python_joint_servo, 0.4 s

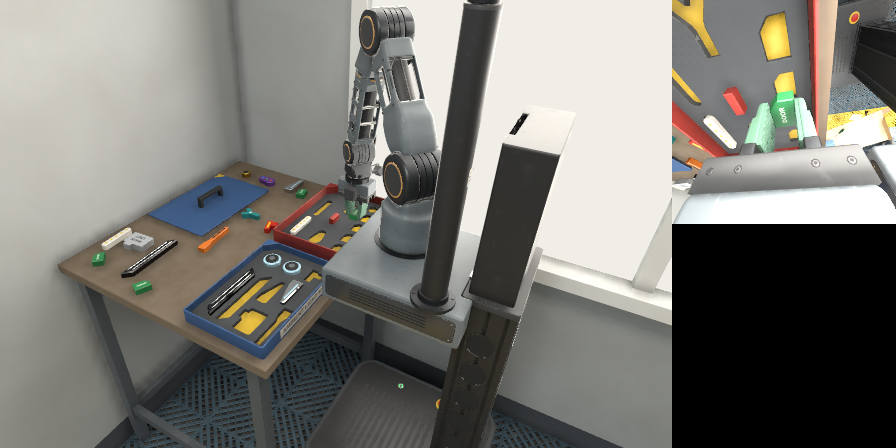R joints 37 28 140 2 12 -128, 284 -171 902, 0 1 -100, -100 1 0, 27. Torso joints 587. Base. Camera -226 857 1606, 41 -73 -55, -87 -50 1
arm.servo_j([0.654, 0.480, 2.449, 0.027, 0.218, -2.239])
arm.gripper.move(0.027)
torso.move(0.587)
base.move(0.000, 0.000, 0.000)

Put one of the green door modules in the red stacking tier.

arm.servo_j([0.664, 0.486, 2.449, 0.018, 0.211, -2.253])
arm.gripper.move(0.000)
